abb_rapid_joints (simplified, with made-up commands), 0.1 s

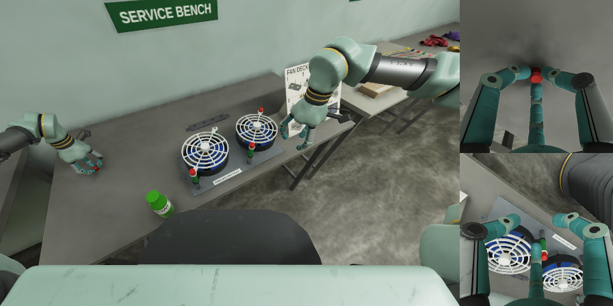R joints 106 46 -100 111 -113 106 84, 461 -223 209, 0 0 -100, -59 81 0, 50, tips 0 -33 147, 29 17 147, -29 16 147. L joints 75 68 -92 63 -114 87 -92, 468 595 22, 0 0 -100, 47 -89 0, 19, tips 0 17 147, 15 -9 147, -16 -9 147. Torso joints 478. Base. Head 0 52. Camera 102 2 587, 62 0 -79, 0 -100 0
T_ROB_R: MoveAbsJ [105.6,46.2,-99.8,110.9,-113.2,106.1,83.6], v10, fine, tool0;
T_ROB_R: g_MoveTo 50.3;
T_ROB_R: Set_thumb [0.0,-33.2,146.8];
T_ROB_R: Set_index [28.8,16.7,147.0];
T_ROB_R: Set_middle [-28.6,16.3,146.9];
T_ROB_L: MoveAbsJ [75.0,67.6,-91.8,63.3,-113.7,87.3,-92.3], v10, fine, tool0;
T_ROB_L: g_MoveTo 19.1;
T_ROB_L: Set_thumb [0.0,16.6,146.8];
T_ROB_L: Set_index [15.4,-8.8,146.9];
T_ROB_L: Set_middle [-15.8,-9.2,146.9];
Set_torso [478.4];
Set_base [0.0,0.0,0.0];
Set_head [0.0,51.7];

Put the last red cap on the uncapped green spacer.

T_ROB_R: g_MoveTo 50.2;
T_ROB_R: Set_thumb [0.0,-33.5,147.1];
T_ROB_R: Set_index [28.5,16.9,147.1];
T_ROB_R: Set_middle [-28.3,16.0,146.8];
T_ROB_L: MoveAbsJ [74.2,67.3,-91.6,62.8,-113.3,86.4,-92.1], v40, fine, tool0;
T_ROB_L: g_MoveTo 2.2;
T_ROB_L: Set_thumb [0.0,10.6,143.8];
T_ROB_L: Set_index [7.4,-3.8,142.9];
T_ROB_L: Set_middle [-7.8,-4.2,142.9];
Set_base [-0.1,0.0,0.0];
